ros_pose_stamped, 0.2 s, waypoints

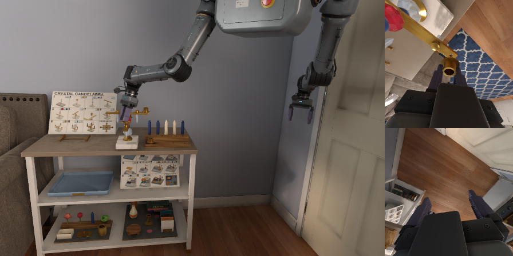R 533 -33 948, 0 0 -100, 0 -100 0, 94. L -152 655 931, -30 6 -95, -19 -98 0, 30. Base. Camera -938 -452 1225, 75 61 -24, 64 -77 5
right_pose: {position: {x: 0.5330, y: -0.0334, z: 0.9484}, orientation: {x: -1.000, y: 0.000, z: 0.000, w: 0.000}}
right_gripper: {position: 0.0940}
left_pose: {position: {x: -0.1522, y: 0.6547, z: 0.9306}, orientation: {x: -0.984, y: 0.093, z: 0.154, w: 0.014}}
left_gripper: {position: 0.0299}
base: {forward: 0.0000, left: 0.0000, turn_left: 0.000}

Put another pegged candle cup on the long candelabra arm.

right_pose: {position: {x: 0.5330, y: -0.0334, z: 0.9485}, orientation: {x: -1.000, y: 0.000, z: 0.000, w: 0.000}}
left_pose: {position: {x: -0.1527, y: 0.6551, z: 0.9312}, orientation: {x: -0.983, y: 0.095, z: 0.154, w: 0.014}}
left_gripper: {position: 0.0167}
base: {forward: -0.0001, left: 0.0001, turn_left: 0.000}
